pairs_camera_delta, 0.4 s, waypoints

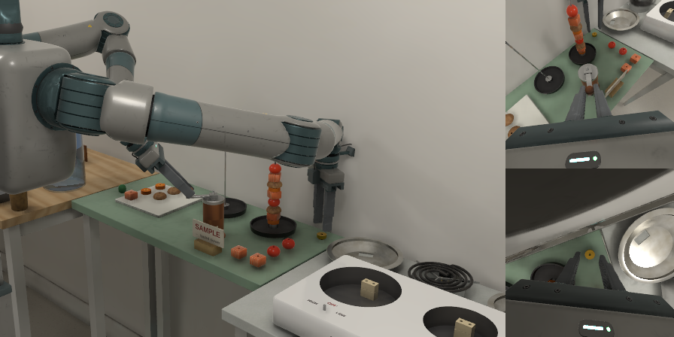R 193 149 1750, -2 95 32, 35 31 -88, 46. L -174 60 1711, 64 68 35, 17 32 -93, 19. Camera 746, 2 -95 -32

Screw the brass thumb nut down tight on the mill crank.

R: position x=+0 y=+30 z=+10 rotation rx=-0.2 ry=+0.1 rz=-0.3 | L: position x=+0 y=+0 z=+0 grip=-19
